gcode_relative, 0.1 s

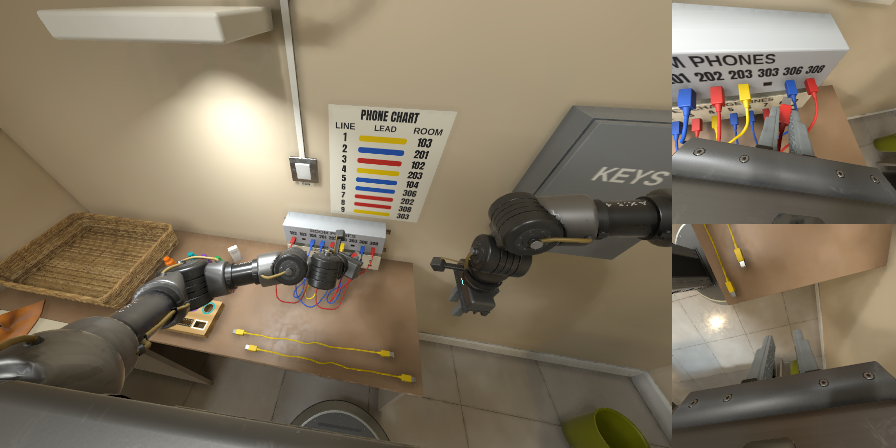R 413 -258 1026, 0 0 -100, 100 -5 0, 26. L 569 9 967, 69 -32 -64, -42 -91 1, 14. Base. Camera 130 10 1571, 69 9 -72, 12 -99 0

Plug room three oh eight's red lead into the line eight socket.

T2 G91 G1 X1.3 Y-1.1 Z-18.7 A0.1 B-0.3 C3.6 S0.0
